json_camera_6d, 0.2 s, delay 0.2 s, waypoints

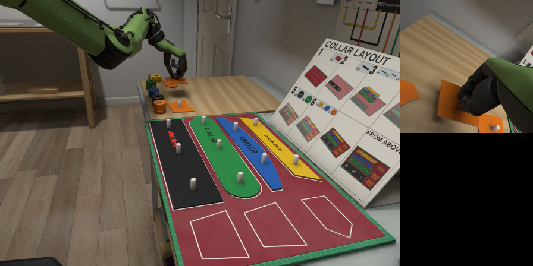R -91 -218 1104, 1 89 45, 100 -4 6, 3, tips 15 36 125, 25 53 126, 6 56 126, -10 41 58. Base. Camera 397, 3 -89 -45
{"arm": {"position": [-0.091, -0.218, 1.104], "rotation": [-0.073, -0.451, 0.890, 0.997, -0.038, 0.062], "gripper": 0.003, "thumb": [0.015, 0.036, 0.125], "index": [0.025, 0.053, 0.126], "middle": [0.006, 0.056, 0.126], "ring": [-0.010, 0.041, 0.058]}, "base": [0.000, 0.000, 0.000]}

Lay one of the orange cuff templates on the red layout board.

{"arm": {"position": [-0.091, -0.227, 1.100], "rotation": [-0.071, -0.449, 0.891, 0.997, -0.038, 0.060], "gripper": 0.000, "thumb": [0.016, 0.045, 0.123], "index": [0.023, 0.049, 0.125], "middle": [0.006, 0.051, 0.124], "ring": [-0.010, 0.041, 0.058]}, "base": [0.000, 0.000, 0.001]}
